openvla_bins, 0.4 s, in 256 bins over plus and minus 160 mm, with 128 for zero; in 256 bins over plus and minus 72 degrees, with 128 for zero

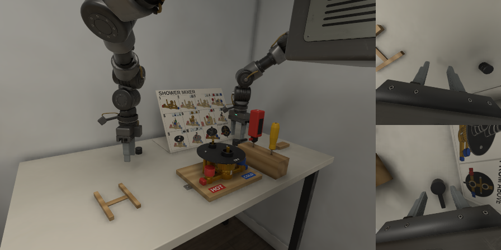R 253 49 1028, -4 96 28, -49 -27 83, 58. L -212 110 734, -4 96 29, 4 -29 96, 44. Base. Camera 386, 4 -96 -29

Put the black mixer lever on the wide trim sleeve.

127 150 134 128 129 128 134 128 128 128 128 128 128 102 128 128 128
